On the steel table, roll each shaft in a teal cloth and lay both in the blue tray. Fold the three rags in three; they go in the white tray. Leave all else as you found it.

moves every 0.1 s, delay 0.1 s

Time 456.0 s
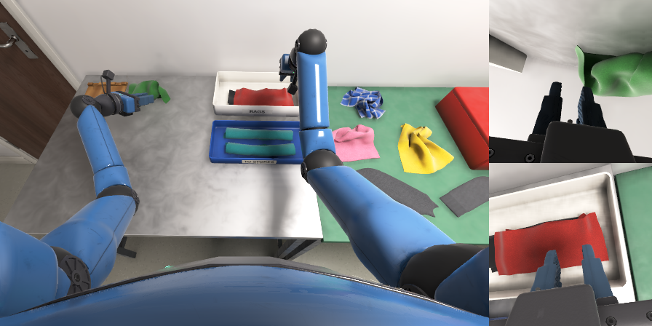C560 R537636416492585552600509501028e548622314 L408652407545551573412513546022e419634295 E500560

L495509505499497494500
L499509506500499497500
L502509508
L506510510501500499500
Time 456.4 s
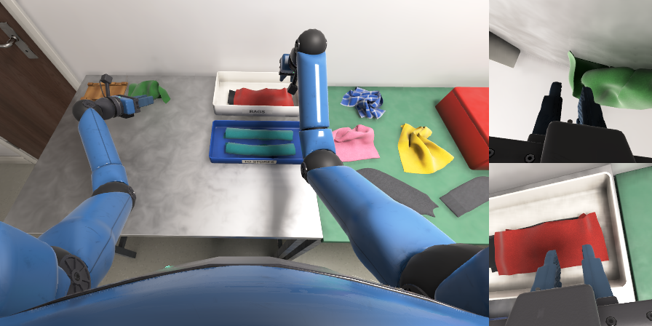C560 R537636416492585552600509501028e548622314 L406657410547548574412521542022e417632296 E500560

L507508510
L507507509
L505505506
L502502502
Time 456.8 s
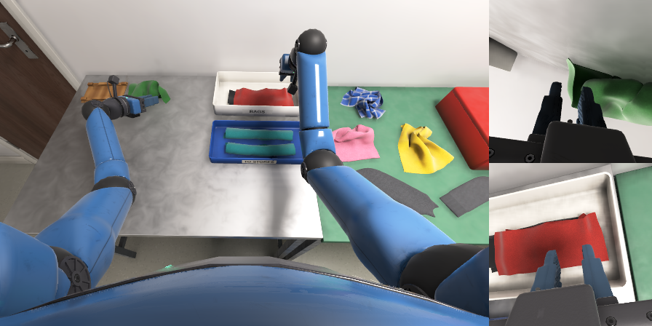C560 R537636416492585552600509501028e548622314 L409660414547547574412521542022e418630299 E500560

hold
L500499500
hold
L501501502
L502503504
